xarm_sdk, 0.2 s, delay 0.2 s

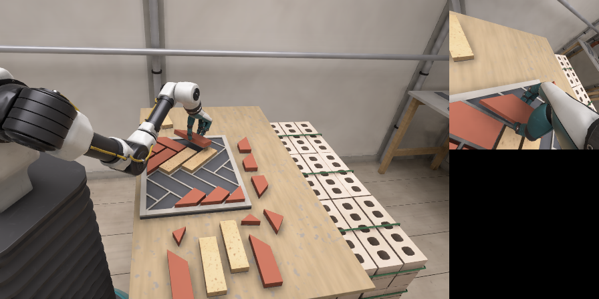R 592 -250 974, -18 6 -98, 94 -29 -19, 43, tips 15 18 124, 23 76 126, 6 77 125, -10 43 56, -22 42 51. Base. Camera -354 -638 1616, 80 22 -57, 32 -95 8
arm.set_servo_cartesian([592.1, -249.8, 974.2, -169.1, -0.4, 72.6])
arm.set_gripper_position(385)
arm.move_thumb(14.7, 18.0, 124.4)
arm.move_index(23.5, 76.3, 125.5)
arm.move_middle(5.8, 76.5, 124.9)
arm.move_ring(-10.1, 43.2, 55.8)
arm.move_little(-21.9, 41.8, 50.7)
base.move(0.0, 0.0, 0.0)

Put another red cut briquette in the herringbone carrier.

arm.set_servo_cartesian([599.1, -222.8, 970.8, -168.5, -0.4, 75.1])
arm.set_gripper_position(252)
arm.move_thumb(18.1, 51.5, 114.1)
arm.move_index(21.5, 57.6, 121.4)
arm.move_middle(5.4, 59.8, 119.9)
arm.move_ring(-10.3, 43.4, 55.6)
arm.move_little(-21.5, 41.8, 50.6)
